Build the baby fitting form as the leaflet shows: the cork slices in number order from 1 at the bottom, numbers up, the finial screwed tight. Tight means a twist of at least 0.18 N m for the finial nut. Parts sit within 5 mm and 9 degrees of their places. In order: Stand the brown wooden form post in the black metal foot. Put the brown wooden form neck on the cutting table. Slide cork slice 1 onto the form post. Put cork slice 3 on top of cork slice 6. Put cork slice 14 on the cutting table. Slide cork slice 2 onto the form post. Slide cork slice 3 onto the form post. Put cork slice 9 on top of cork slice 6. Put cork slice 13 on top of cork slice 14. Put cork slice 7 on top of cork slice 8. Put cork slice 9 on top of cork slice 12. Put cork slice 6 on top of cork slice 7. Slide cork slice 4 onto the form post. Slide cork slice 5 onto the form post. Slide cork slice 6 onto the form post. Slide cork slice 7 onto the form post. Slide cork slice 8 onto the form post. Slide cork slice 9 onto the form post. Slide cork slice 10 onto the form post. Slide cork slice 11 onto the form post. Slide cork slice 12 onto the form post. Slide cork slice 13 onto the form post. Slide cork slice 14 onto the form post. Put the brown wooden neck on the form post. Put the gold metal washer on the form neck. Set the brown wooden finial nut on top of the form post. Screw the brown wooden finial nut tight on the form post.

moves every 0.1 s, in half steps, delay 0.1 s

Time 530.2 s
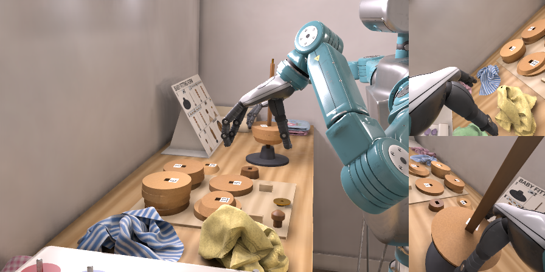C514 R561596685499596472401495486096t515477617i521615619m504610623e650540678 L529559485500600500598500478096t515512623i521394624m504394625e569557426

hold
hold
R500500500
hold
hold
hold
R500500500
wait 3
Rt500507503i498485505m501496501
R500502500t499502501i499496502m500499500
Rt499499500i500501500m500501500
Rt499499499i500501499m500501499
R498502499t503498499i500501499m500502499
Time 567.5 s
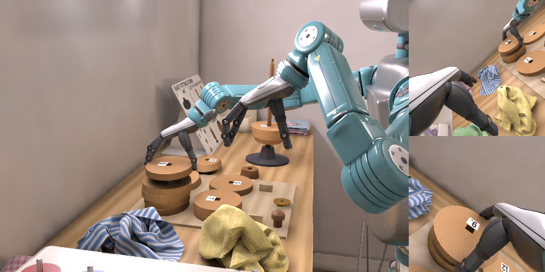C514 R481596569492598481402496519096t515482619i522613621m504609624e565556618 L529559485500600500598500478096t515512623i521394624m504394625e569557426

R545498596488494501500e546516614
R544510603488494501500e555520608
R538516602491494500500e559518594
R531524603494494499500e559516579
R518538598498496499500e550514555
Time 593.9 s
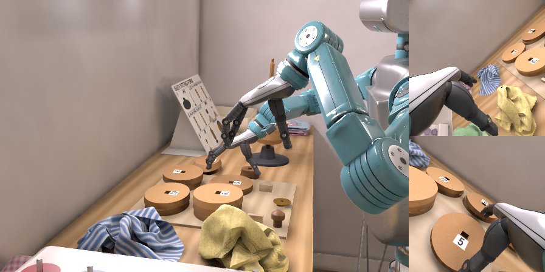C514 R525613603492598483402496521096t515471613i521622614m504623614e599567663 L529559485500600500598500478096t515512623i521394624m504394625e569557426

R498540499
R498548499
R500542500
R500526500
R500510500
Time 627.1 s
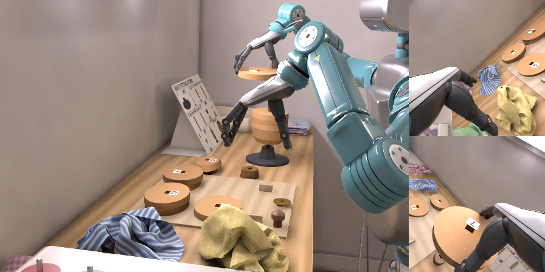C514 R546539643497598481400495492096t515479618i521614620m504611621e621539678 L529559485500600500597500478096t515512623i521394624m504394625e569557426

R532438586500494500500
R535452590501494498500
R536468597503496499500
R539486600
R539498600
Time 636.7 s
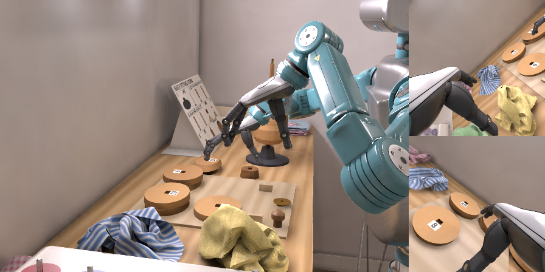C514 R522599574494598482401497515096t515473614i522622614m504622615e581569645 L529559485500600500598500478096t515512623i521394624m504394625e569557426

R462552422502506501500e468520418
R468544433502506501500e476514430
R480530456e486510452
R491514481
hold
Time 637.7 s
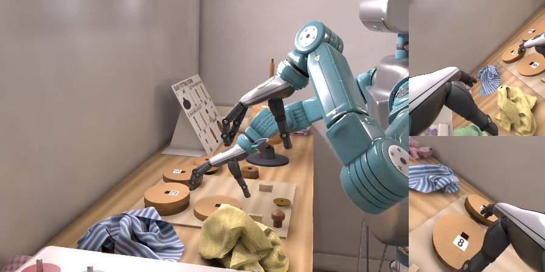C514 R513614555493598483402496521096t515473614i522621614m504622615e573575624 L529559485500600500598500478096t515512623i521394624m504394625e569557426

R500546500t500505502i500498501m500498500
R500528500t500509504i500494503m500497502
R500510500t500500501i500499500m501500500
Rt500502502i500499501m500500501
Rt500495497i500502499
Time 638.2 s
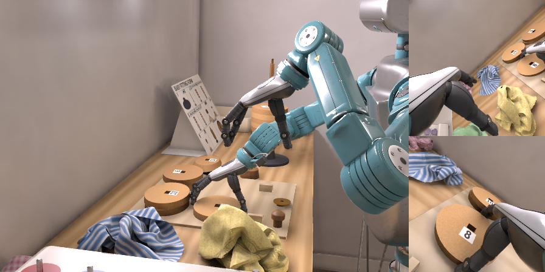C514 R513623555493598483402496521096t515479617i521617616m504619617e576579623 L529559485500600500598500478096t515512623i521394624m504394625e569557426

Rt500498499i500501501m500498502
Rt500505503i500495504m500493505
Rt500510506i500489507m500488507
Rt500511506i500487508m500488507
Rt500501501i500497501m500495502
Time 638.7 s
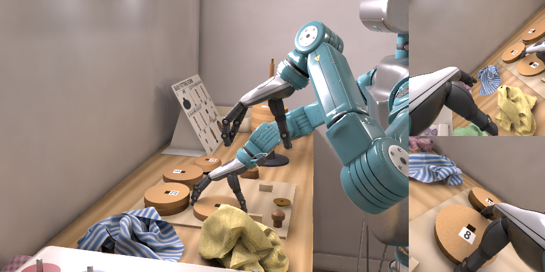C514 R513622555492598483402496521096t515479619i521616619m504613622e576579623 L529559485500600500598500478096t515512623i521394624m504394625e569557426

Rt500505501i500494502m500500499
Rt501514503i500489503m500498498
Rt501520505i499486505m500496500
Ri499487504m500495500
Rt500520505i499484505m500494502
hold
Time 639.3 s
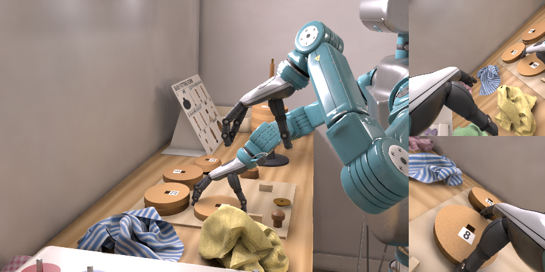C514 R513622555492598483402496521096t515481619i521614619m504611621e576579623 L529559485500600500598500478096t515512623i521394624m504394625e569557426

hold
R500502500
R500498500
R500490500
R501478503
R501450507e490474513
R506428516500498500500e488464523
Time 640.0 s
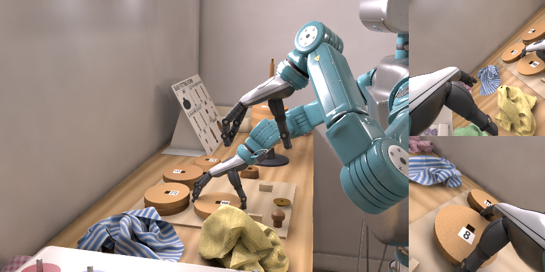C514 R514619555493598483402496521096t515482619i521614619m504611622e575578624 L529559485500600500598500478096t515512623i521394624m504394625e569557426

R515420540500496500500e499464548
R525426566498494499500e513468569
R529430583500492500500e524466583
R530430585500492500500e531464584
R531430584501492498500
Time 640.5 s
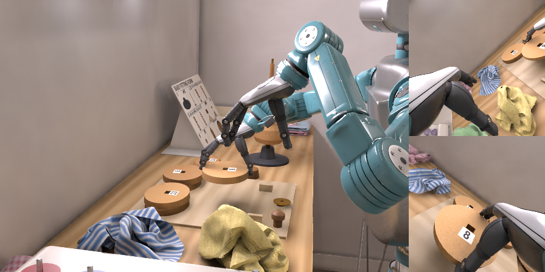C514 R519599570493598483401495516096t515482619i521614619m504611622e577569638 L529559485500600500597500478096t515512623i521394624m504394625e569557426

R531430584501492498500
R532432586501492498500
R532430586501492498500
R532430586500492500500
R530430585500492500500t501519504e562452562
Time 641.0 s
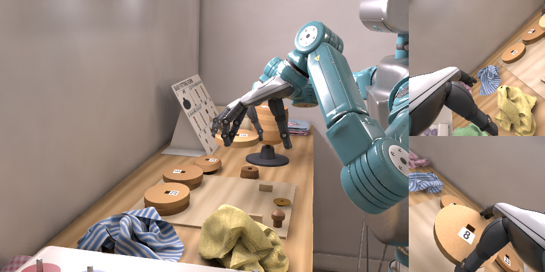C514 R528580593494598482400496509096t515482619i521614619m504611622e588560658 L529559485500600500597500478096t515512623i521394624m504394625e569557426

R531432584501494498500e563454556
R531430584501494498500
R531430584500492500500
R530430585500492500500
R532430586500492500500
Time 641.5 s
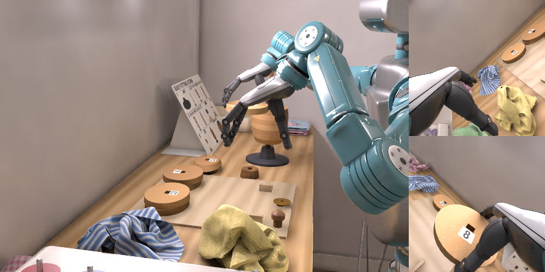C514 R536562615495598482400495502096t516482619i521615619m504611622e605549672 L529559485500600500597500478096t515512623i521394624m504394625e569557426

R531432584501492498500
R531432584501492498500
R531432584500494500500
R531430584500494500500
R531430584500492500500
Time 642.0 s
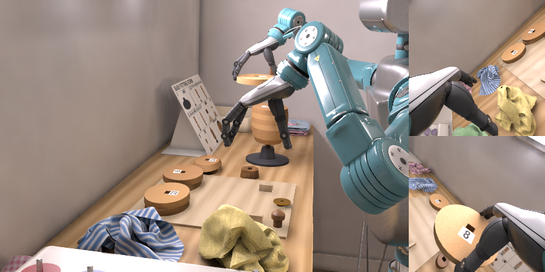C514 R544543638496598482400495495096t516482619i521615619m504611622e619542677 L529559485500600500598500478096t515512623i521394624m504394625e569557426

R531432584501492498500
R532438586501494498500
R534450592500494500500
R538464598
R538482602e523486503
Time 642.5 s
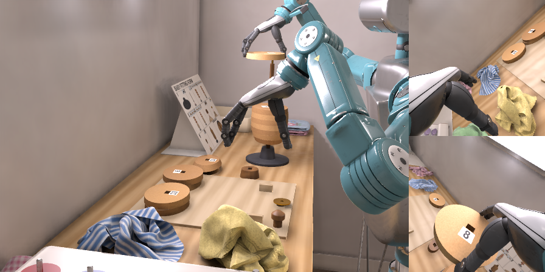C514 R553527661498598481401495488096t516482619i521615619m504611622e623536678 L529559485500600500598500478096t515512623i521394624m504394625e569557426

R538496602503500499500t499519505i499483506m501494501e523488503
R534504592e519494502
R529506574
R515504544
hold
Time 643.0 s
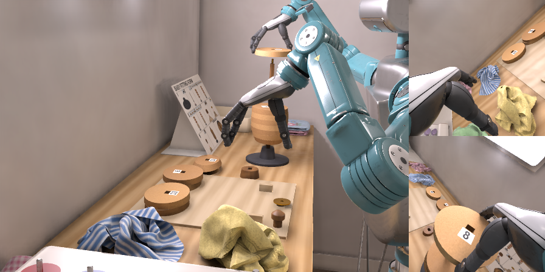C514 R562527685498598481401495488096t515481619i521614620m504611622e628534679 L529559485500600500597500478096t515512623i521394624m504394625e569557426

hold
hold
hold
hold
R500502500
R500506500497500501500
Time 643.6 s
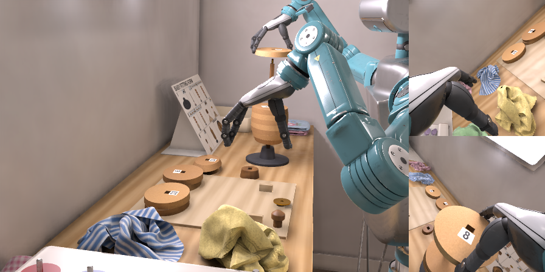C514 R562527685498598482401496488096t515481619i521614620m504611622e628534679 L529559485500600500598500478096t515512623i521394624m504394625e569557426

R500510500496498500500
R499512502496498500500t501521505m501495501
R499512502496500500500
R500510500
R501508498
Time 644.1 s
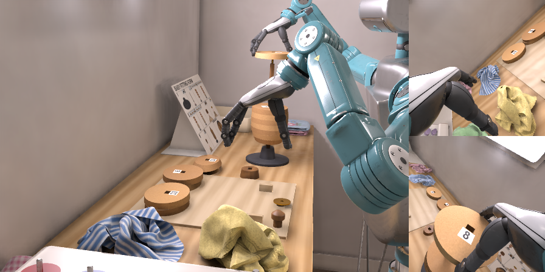C514 R562530685498598479401495487096t515482619i521614620m504611622e630535679 L529559485500600500598500478096t515512623i521394624m504394625e569557426

R500508500
R500508500
R500508500
R500506500
R500504500
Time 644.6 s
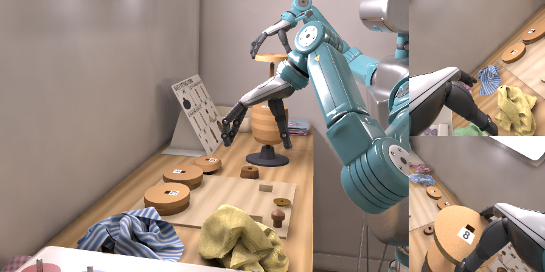C514 R562532685498598479401495487096t515482619i521614620m504611622e632536679 L529559485500600500598500478096t515512623i521394624m504394625e569557426

hold
hold
R500510500t502521505i498484505
R500520500
R500524500
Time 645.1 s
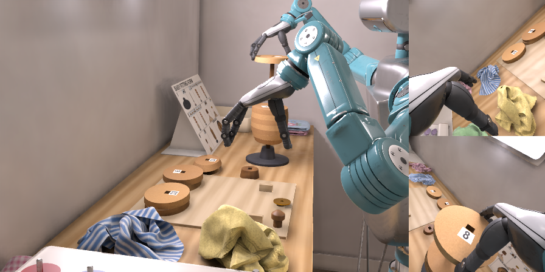C514 R562534685498598479401495487096t516482619i521614620m504611622e633537679 L529559485500600500598500478096t515512623i521394624m504394625e569557426

R500528500
R500546500
R500566500
R502578501
R502582501
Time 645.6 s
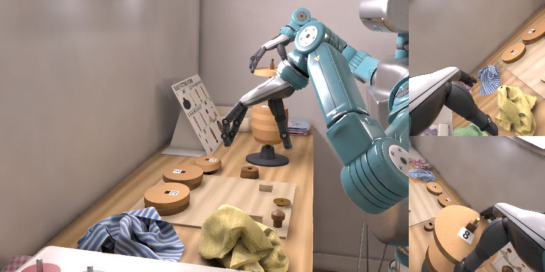C514 R562546685498598479401495487096t516482620i521614620m504611622e641538679 L529559485500600500598500478096t515512623i521394624m504394625e569557426

R500584500
R500584500
R500576500
R500564500t499521504
R501546498
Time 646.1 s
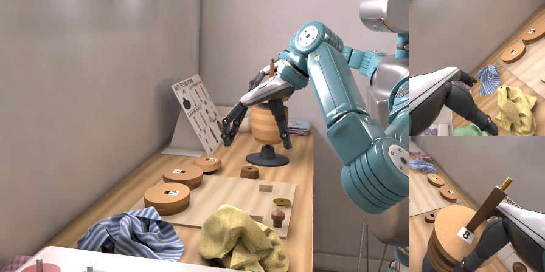C514 R562568685498598479401495487096t516482620i521614620m504611622e652536678 L529559485500600500598500478096t515512623i521394624m504394625e569557426

R500530500
R500514500
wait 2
Rt500514504i499487505m501496501
Rt500505501i500496502m500498500
Rt500499500i500501500m500501500
Rt500499499i500501499m500501499
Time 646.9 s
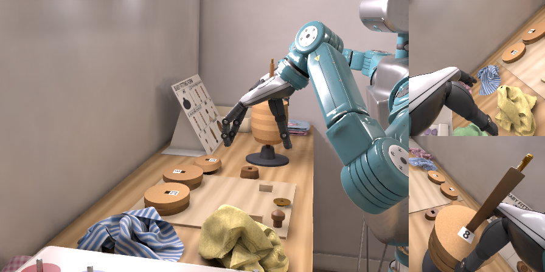C514 R562573685498598479401495487096t516482619i521616619m504612622e654535678 L529559485500600500598500478096t515512623i521394624m504394625e569557426

Rt498498499i500501499m500502499
Rt500498499i500501498m500502498
Rt500495497i500504496m500506496
Rt500494497i500503497
Rt499496498i500502499
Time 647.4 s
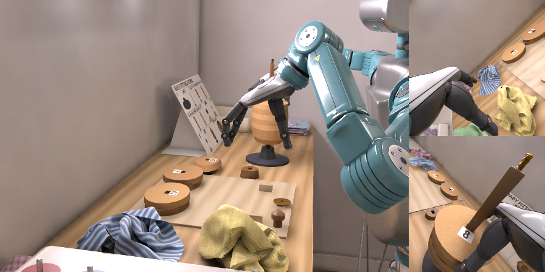C514 R562573685498598479401495487096t516478617i521619616m504617619e653535678 L529559485500600500598500478096t515512623i521394624m504394625e569557426

Rt500498499i500499501
Rt500499499
hold
R500492500
R500464500
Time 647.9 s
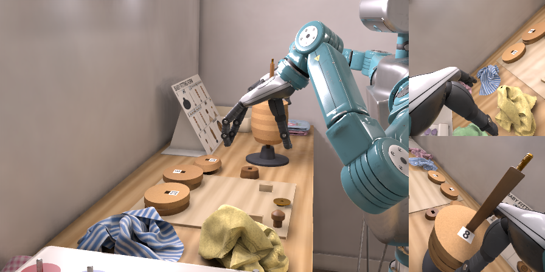C514 R562573685498598479401495487096t515474615i521619616m504619617e653535678 L529559485500600500598500478096t515512623i521394624m504394625e569557426

R500434500
R500410500
R500398500
R501396494
R502402481
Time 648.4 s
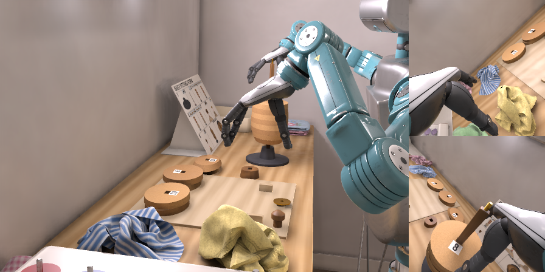C514 R562552685498598479401495487096t515474615i521619616m504619617e648537679 L529559485500600500598500478096t515512623i521394624m504394625e569557426

R503432449
R504468417
R495500402500500500500
R479520405499502502500
R456542421500504500500
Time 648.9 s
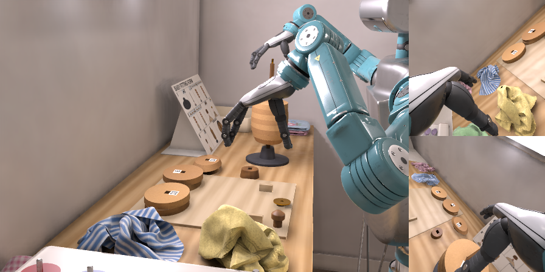C514 R562541667497598479401495488096t515474615i521619616m504619617e644538679 L529559485500600500598500478096t515512623i521394624m504394625e569557426

R439558436498506499500e470512504
R430564445498508499500
R430564451499508502500
R430566451500506500500
R432566452500506500500
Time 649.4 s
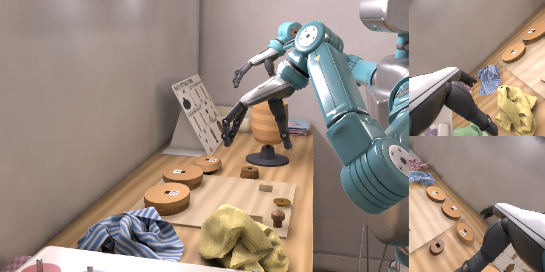C514 R545557651497598479400496494096t515474615i521619616m504619617e635542679 L529559485500600500598500478096t515512623i521394624m504394625e569557426

R430566451502508501500
R430564451501508503500
R430564451502508501500
R431566454502508501500
R431566454502508501500
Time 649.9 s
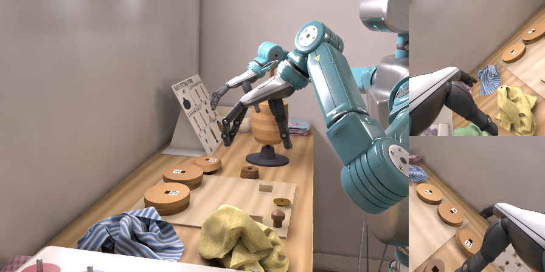C514 R526574638496598480400496501096t515474615i521619616m504619617e617551676 L529559485500600500598500478096t515512623i521394624m504394625e569557426

R429564453500508500500
R430564451500508500500e436530463
R430566451502508501500e439528460
R431566454502508501500
R431566454502508501500
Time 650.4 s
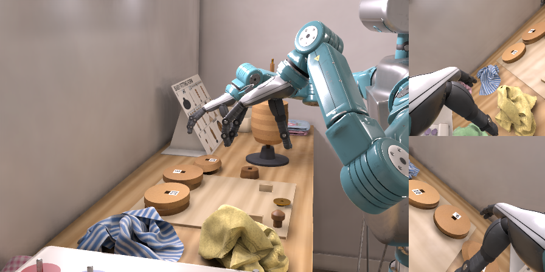C514 R508591625495598481400496508096t515474615i521619616m504619617e600560666 L529559485500600500598500478096t515512623i521394624m504394625e569557426

R429566453502508501500
R431564454502508501500
R438556462501508503500
R452546470
R472526483502502501500
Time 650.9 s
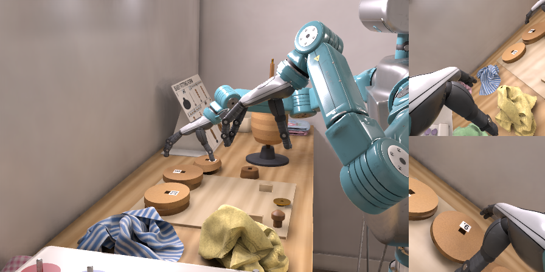C514 R490607613494598482401496515096t515474615i521619616m504619617e584567651 L529559485500600500598500478096t515512623i521394624m504394625e569557426

R491510496
hold
hold
R499516502
R497534501
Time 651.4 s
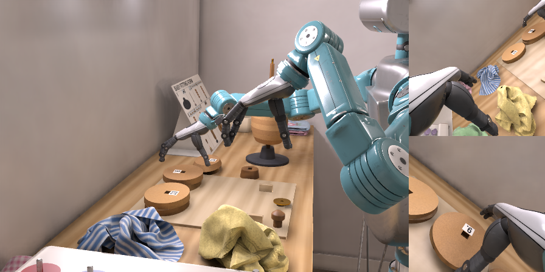C514 R488610612493598483401496515096t515474615i521619616m504620617e582568647 L529559485500600500597500478096t515512623i521394624m504394625e569557426

R498542499
R500538500
R500522500
hold
hold
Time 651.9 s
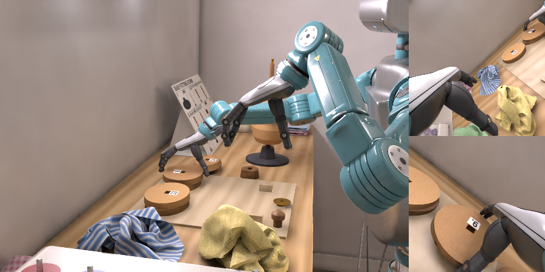C514 R488618612493598483401496515096t515474615i521619616m504619617e582572645 L529559485500600500598500478096t515512623i521394624m504394625e569557426

hold
Rt500504503i500494504m500495504
Rt500511507i500488508m500489507
Rt500512507i500487508m500488508
Rt500505503i500491505m500487505
Rt501503500i499491503m500500499
Rt501511503i499487504m500500498
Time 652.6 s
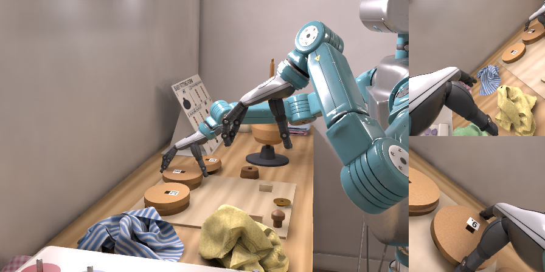C514 R487618612493598483401496515096t515478619i522614621m504609625e582572645 L529559485500600500598500478096t515512623i521394624m504394625e569557426

Rt500520505i499485504m500499498
Ri499486504m500497500
Ri499485504
Rt500516504i499485504
Ri499485504
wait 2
R502504501
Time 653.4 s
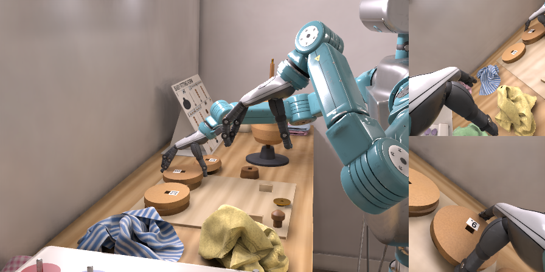C514 R487617612492598483401495515096t516480619i521612621m504608623e583572645 L529559485500600500598500478096t515512623i521394624m504394625e569557426

R502500501
R500492500
R502482501
R505460504i500487503m501496500
R512438512499498497500t500513503i500488503m500491503e505468524
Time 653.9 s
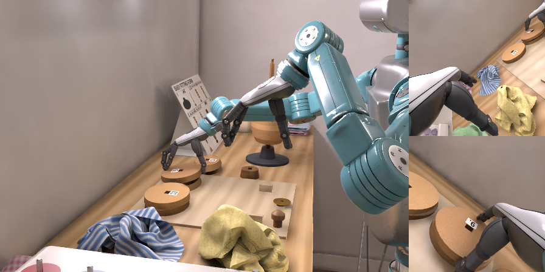C514 R488614612493598483401495515096t516489621i521600626m504608623e583571646 L529559485500600500598500478096t515512623i521394624m504394625e569557426

R527420527498494499500t500510502i500493501e518460543
R544416544500492500500t500512503i500491502m500491503
R498502499500500500500t500489499i500509498m500500501
Rt500490500m500502500
R487528481t500499501i500506499m500501500
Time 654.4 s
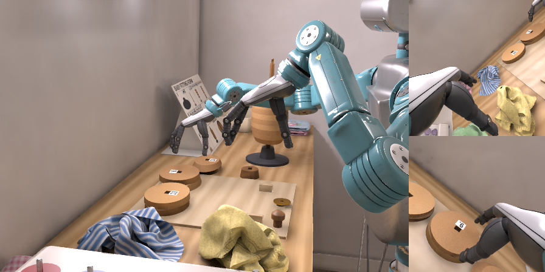C514 R491604615493598482401496513085t515497625i521595627m504600626e585565653 L529559485500600500598500478096t515512623i521394624m504394625e569557426

Rt500515503i500493501m500496500
Rt500523503i500487502m500493500
R498502499t500493498i500505498m500503499
R483502490t500481496i500516496m500511499
R463500479t500473492i500521493m500517495
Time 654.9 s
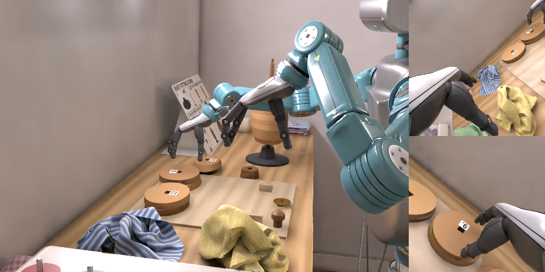C514 R490604615493598482401496513079t515503626i521595627m504599625e584566650 L529559485500600500598500478096t515512623i521394624m504394625e569557426

R465500480501500498500t500480492i500517492m500517493
R483500490t500486492i500511493m500512493
Rt498492495i500506496
Rt499496497i501505495
hold
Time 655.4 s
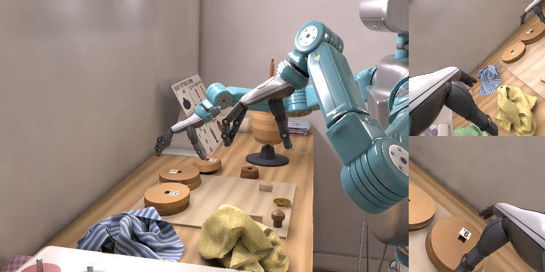C514 R485604612494598483401496513096t515476617i521615619m504619618e579565645 L529559485500600500598500478096t515512623i521394624m504394625e569557426

Rt501500499
R500520500
R500548500
R501564498
R501564498
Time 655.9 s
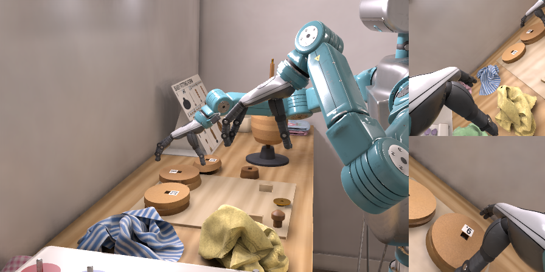C514 R485611612494598483401496513096t515476616i522618616m504619617e579567644 L529559485500600500598500478096t515512623i521394624m504394625e569557426

R500546500
hold
R500502500
hold
Rt500500501i500501500m500499501
Rt500506504i500495504m500493505
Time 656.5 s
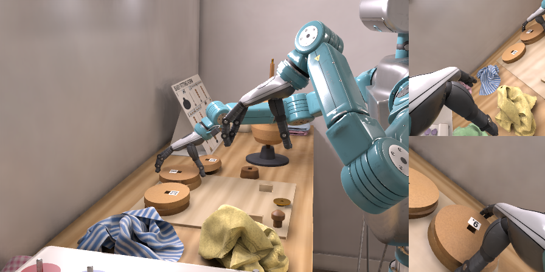C514 R485618611494598483401496513096t515476616i522618616m504619618e580571642 L529559485500600500598500478096t515512623i521394624m504394625e569557426

Rt500512507i500489507m500488507
Ri500487507m500487506
Rt500499498i500495502m500498500
Rt501507501i499494501
Rt500516504i499491503m500499499
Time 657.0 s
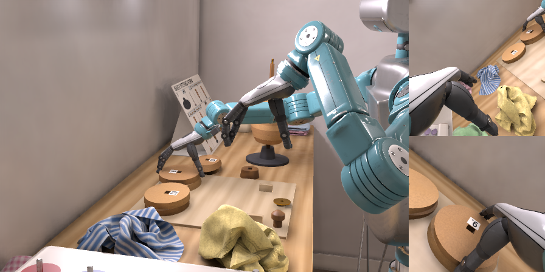C514 R485618612494598483401496513096t515477618i522614620m504611623e580571642 L529559485500600500598500478096t515512623i521394624m504394625e569557426

Rt501520506i499489504m500495501
Ri499488504
Rt500518505i499484505m500492502
Rt500519505
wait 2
R500498500
R500494500
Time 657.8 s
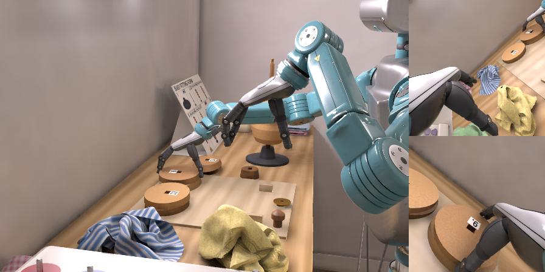C514 R485618611494598483401496513096t516482619i521613620m503610623e580571642 L529559485500600500598500478096t515512623i521394624m504394625e569557426

R500488500
R501476503
R506452507500498500500e501476518
R512430512t499519504e507468529
R529420528500496500500e519468546
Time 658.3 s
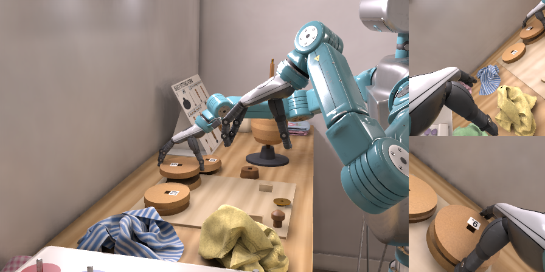C514 R486610612494598483401496513096t516482620i521613620m503610623e580569644 L529559485500600500598500478096t515512623i521394624m504394625e569557426

R546420544500494500500e535470559
R553418552498492499500
R555418553498492499500
R555420553500492500500
R555420553501492498500
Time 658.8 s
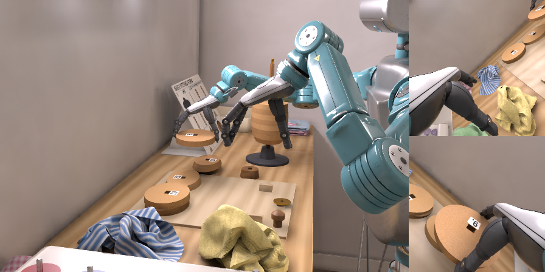C514 R498589624494598482400495507096t515482620i521614620m503610623e589560658 L529559485500600500598500478096t515512623i521394624m504394625e569557426

R555420553499492497500
R555418553498492499500
R555420553500492500500
R555418553500492500500t498518504i500485505m501492502
R555420553499492497500e539458526
